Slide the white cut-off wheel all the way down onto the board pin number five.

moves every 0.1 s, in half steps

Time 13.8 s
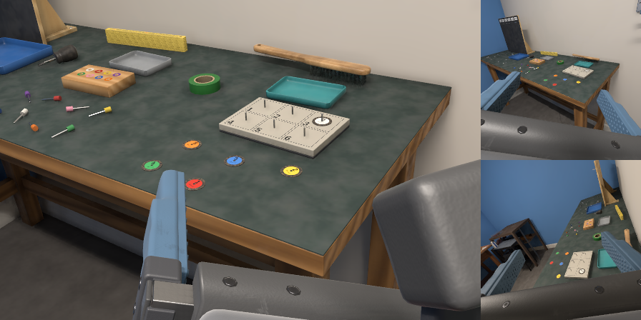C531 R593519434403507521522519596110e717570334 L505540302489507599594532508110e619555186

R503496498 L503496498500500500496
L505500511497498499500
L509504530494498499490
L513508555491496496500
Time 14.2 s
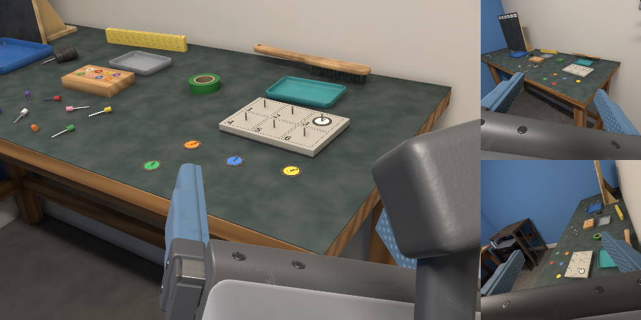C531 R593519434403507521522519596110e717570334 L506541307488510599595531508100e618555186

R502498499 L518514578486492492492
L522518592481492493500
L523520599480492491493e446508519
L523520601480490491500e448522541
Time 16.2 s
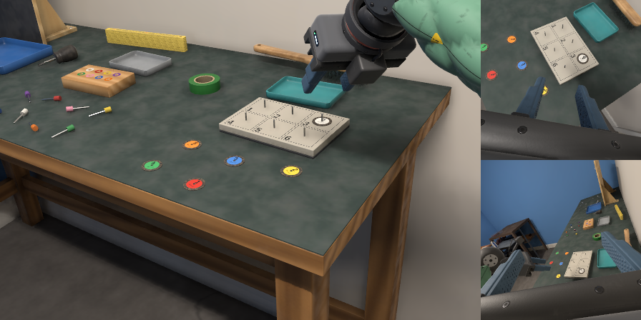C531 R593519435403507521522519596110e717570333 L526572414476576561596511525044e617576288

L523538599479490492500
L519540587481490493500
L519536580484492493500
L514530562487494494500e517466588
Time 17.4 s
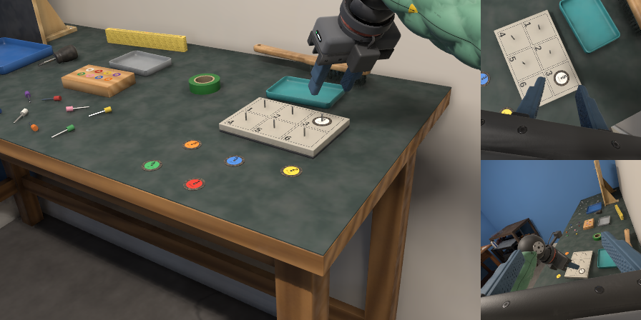C531 R593519435403507521522519596110e717570333 L531584437477586545595509531044e623566318

L502500503493498497500
L498506508488500496500
L496512512482500490500
L494516513477500489500
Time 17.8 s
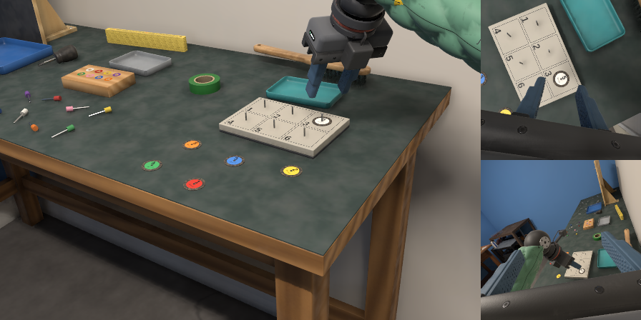C531 R593519435403507521522519596110e717570333 L530586439482592536595507531044e620564323

L497522514472500485500
L497524511469500484500
L498524508470500486500e445464552
L499526503470500486500e451462549
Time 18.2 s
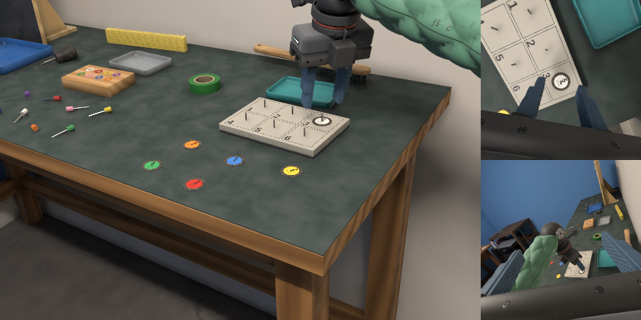C531 R593519435403507521522519596110e717570333 L529593442492599515595503530044e611558333

L502522499473500486500e469458557
L502518499478500488500e486458558
L504518500486500492500
L504514500493500497500
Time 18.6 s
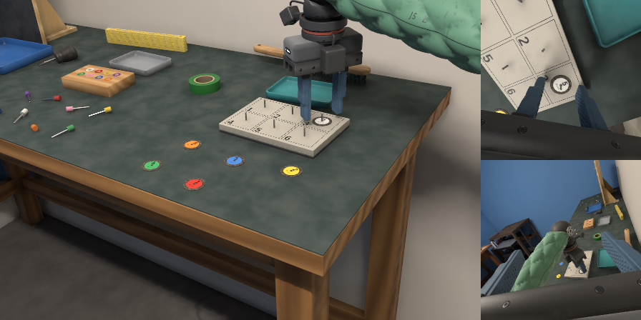C531 R593519435403507521522519596110e717570333 L529598442500600501596500529044e608552342

L503508498497500499500
hold
hold
hold
hold
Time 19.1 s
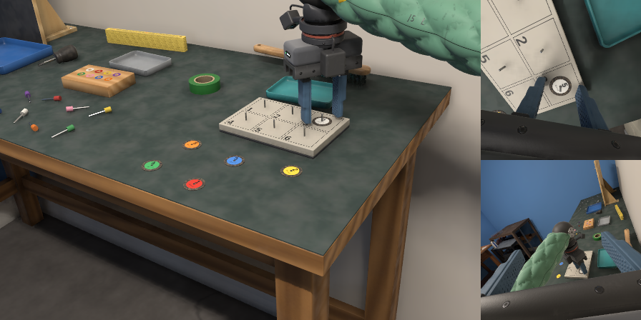C531 R593519435403507521522519596110e717570333 L529599442500600500596500529044e608551342

hold
L502492499
L502492496
hold
L503496498
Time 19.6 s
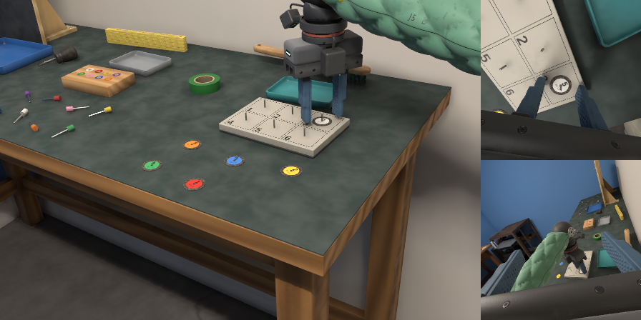C531 R593519434403507521522519596110e717570333 L529598442500600500596500529044e608552342

hold
hold
L502500499500500500496
L502504499
L502506499
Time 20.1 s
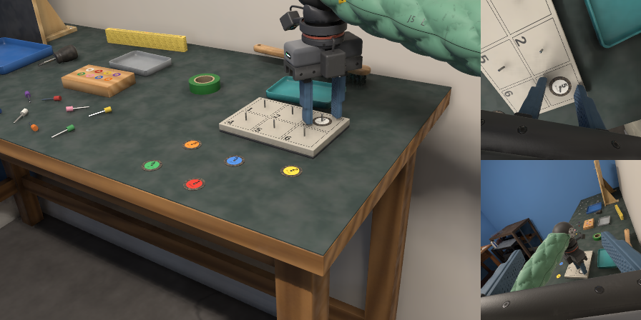C531 R593519435403507521522519596110e717570333 L529600442500600500596500529040e608551342

L502504499
L502502499
hold
L502498499500500500460
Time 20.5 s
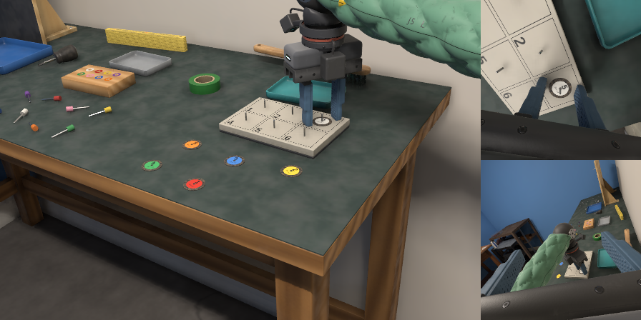C531 R593519434403507521522519596110e717570333 L529600442500600500596500530032e608551342

hold
hold
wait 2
L503492498
L503488498
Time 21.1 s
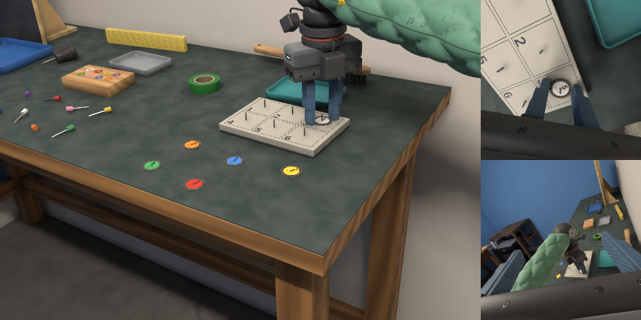C531 R593519435403507521522519596110e717570333 L529600442500600500596500530031e608551342

hold
hold
L503498493
L505502490
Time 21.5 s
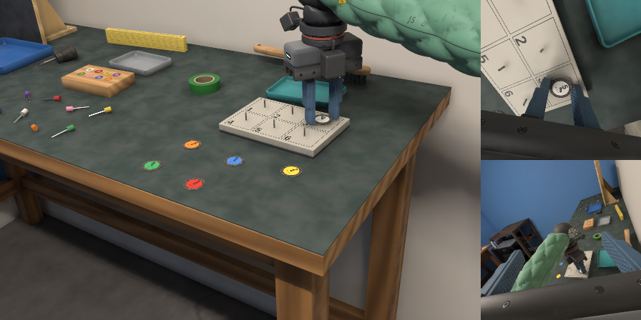C531 R593519435403507521522519596110e717570333 L529600442500600500596500529031e608552342

hold
hold
hold
L503494498
L502488499
